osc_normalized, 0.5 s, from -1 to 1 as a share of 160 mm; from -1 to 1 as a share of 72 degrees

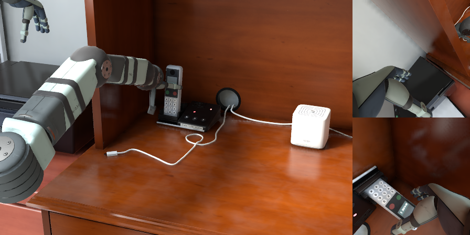R 807 -220 123, 82 -42 -39, 45 89 -2, 81, tips 13 -8 104, 18 86 105, 3 87 106, -11 86 102. L 555 41 312, 0 0 -100, -100 0 0, 81, tips 13 10 103, 18 -89 104, 3 -89 105, -11 -90 102. Camera -675 -828 706, 85 34 -40, 36 -93 -1

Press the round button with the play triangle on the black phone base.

[-0.287, -0.089, 0.067, 0.262, 0.072, -0.175, -0.99, 0.000, 0.000, 0.000, 0.000, 0.015, -0.005, 0.000, 0.000, 0.000, 0.000, 0.000, 0.000, -0.002, 0.001, 0.001, 0.000, 0.000, 0.000, -1.00, 0.000, 0.000, 0.000, 0.000, 0.000, 0.000, 0.000, 0.000, 0.000, 0.000, 0.000, 0.000]
